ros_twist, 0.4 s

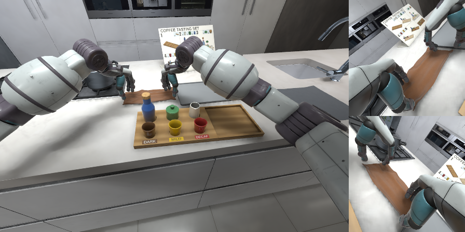R 862 19 977, 1 -1 -100, 84 54 0, 54, tips 21 21 153, 30 95 154, 6 95 154. L 838 241 980, 1 0 -100, -97 24 -1, 53, tips 21 -21 153, 30 -95 154, 6 -95 154. Base. Head 0 42. Camera 231 0 1361, 74 0 -67, 0 -100 0

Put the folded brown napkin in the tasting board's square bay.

right_twist: {linear: {x: 0.006, y: -0.005, z: 0.004}, angular: {x: 0.01, y: 0.01, z: 0.67}}
right_gripper: {position: 0.054}
right_thumb: {thumb_x: 0.000, thumb_y: 0.000, thumb_z: 0.000}
right_index: {index_x: 0.000, index_y: 0.000, index_z: 0.000}
right_middle: {middle_x: 0.000, middle_y: 0.000, middle_z: 0.000}
left_twist: {linear: {x: 0.041, y: 0.007, z: 0.007}, angular: {x: 0.00, y: 0.00, z: -0.66}}
left_gripper: {position: 0.053}
left_thumb: {thumb_x: 0.000, thumb_y: 0.000, thumb_z: 0.000}
left_index: {index_x: 0.000, index_y: 0.000, index_z: 0.000}
left_middle: {middle_x: 0.000, middle_y: 0.000, middle_z: 0.000}
cmd_vel: {linear: {x: 0.000, y: 0.000}, angular: {z: 0.000}}
head: {pan: 0.00, tilt: 0.00}
